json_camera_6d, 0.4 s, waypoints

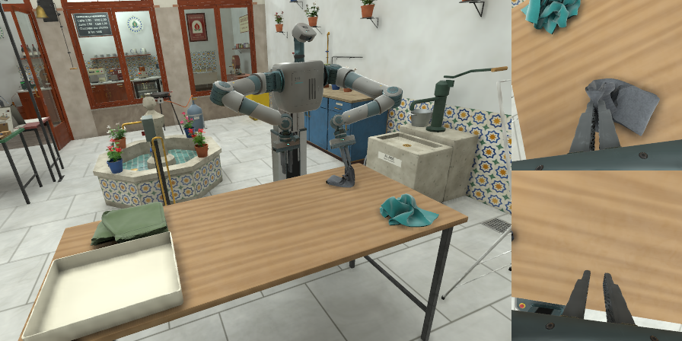R 163 1 1553, 8 92 39, -93 21 -31, 24. L 503 -18 1619, 21 97 -8, -98 21 3, 7. Base. Camera 728, -7 -92 -39
{"right": {"position": [0.163, 0.001, 1.553], "rotation": [0.367, 0.338, -0.866, -0.927, 0.209, -0.311], "gripper": 0.024}, "left": {"position": [0.503, -0.018, 1.619], "rotation": [-0.048, -0.074, -0.996, -0.977, 0.213, 0.031], "gripper": 0.007}, "base": [0.000, 0.000, 0.000]}

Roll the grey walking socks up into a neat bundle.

{"right": {"position": [0.163, 0.001, 1.553], "rotation": [0.367, 0.338, -0.867, -0.927, 0.210, -0.311], "gripper": 0.024}, "left": {"position": [0.472, -0.018, 1.623], "rotation": [-0.253, -0.065, -0.965, -0.930, 0.291, 0.224], "gripper": 0.006}, "base": [0.000, 0.000, 0.000]}
